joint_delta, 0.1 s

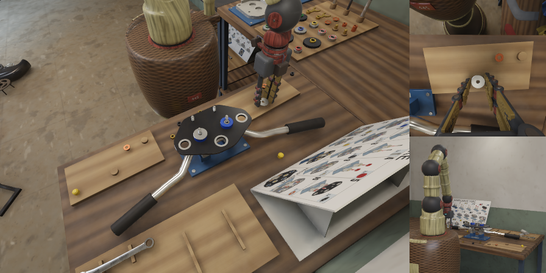R joints -25 -3 52 104 0 28 20, 406 176 888, -1 0 -100, -9 100 0, 35. Torso joints 245. Camera 807 -197 1422, -54 20 -82, 43 90 -7

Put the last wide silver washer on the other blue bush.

R499501503496500502501465
